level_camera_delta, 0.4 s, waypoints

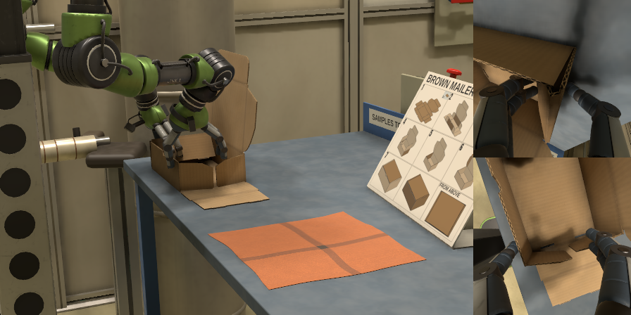R -116 459 1823, 6 93 35, 98 -13 17, 106, tips 0 -60 146, 12 60 147, -12 66 146. L -189 502 2020, 40 89 -19, -33 34 88, 42, tips 0 28 145, 12 -32 146, -12 -29 146. Base. Camera 536, -1 25 97, 100 4 0

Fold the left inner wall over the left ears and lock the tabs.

R500503500500500501497t500500500i500501500m500494501 L500503502510498501476t500487497i500510499m500511498 B500500500
